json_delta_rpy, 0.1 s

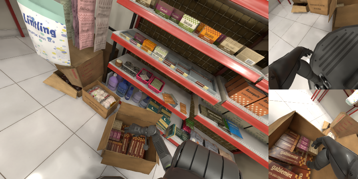R 298 -427 276, 6 -6 -100, 89 46 2, 55, tips 15 12 124, 24 82 125, 6 82 125, -10 40 66, -22 39 59. L 170 131 305, -35 -13 -93, -91 28 31, 96, tips 15 12 123, 21 -106 124, 4 -106 125, -13 -107 122, -28 -104 102. Base. Head -48 29. Camera 285 -68 1051, 30 -65 -69, -66 -67 34

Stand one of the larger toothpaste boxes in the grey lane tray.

{"right": {"position": {"x": -5.7, "y": 2.7, "z": -18.3}, "rotation": {"roll": 0.3, "pitch": 0.4, "yaw": 2.0}, "grip": 0.57}}
